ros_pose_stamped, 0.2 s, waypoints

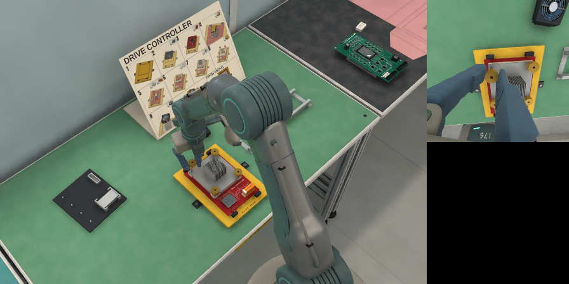R 547 -75 80, -1 -4 -100, -28 -96 4, 24. Base. Camera -120 407 1273, 46 -38 -80, -63 -78 1
pose: {position: {x: 0.5472, y: -0.0747, z: 0.0802}, orientation: {x: 0.990, y: -0.141, z: 0.000, w: 0.020}}
gripper: {position: 0.0239}
base: {forward: 0.0000, left: 0.0000, turn_left: 0.000}

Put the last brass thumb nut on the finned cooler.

pose: {position: {x: 0.5473, y: -0.0737, z: 0.0703}, orientation: {x: 0.990, y: -0.140, z: 0.002, w: 0.021}}
gripper: {position: 0.0182}
base: {forward: 0.0000, left: -0.0001, turn_left: 0.000}
